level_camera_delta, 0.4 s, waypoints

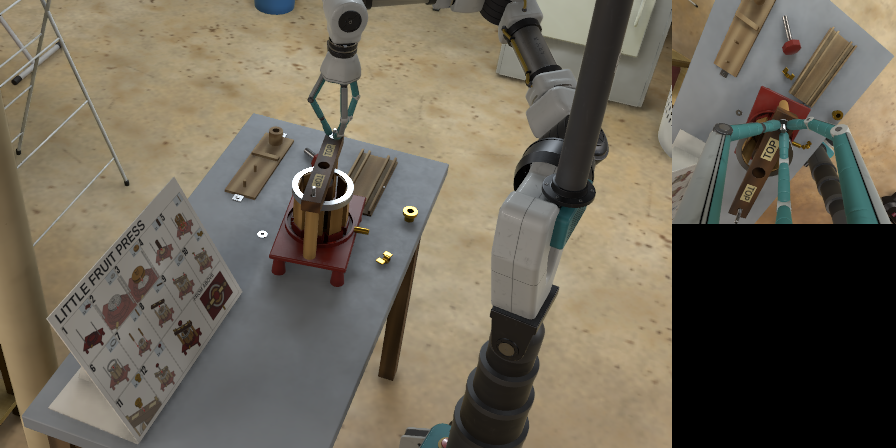R 78 1136 1602, 0 100 0, 96 0 -28, 11, tips 0 -13 199, 10 6 199, -9 5 199. Base. Camera 1378, 5 66 75, 100 -7 0

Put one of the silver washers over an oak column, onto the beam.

R500502500500500500519t500491501i507505501m491505501 B500500500
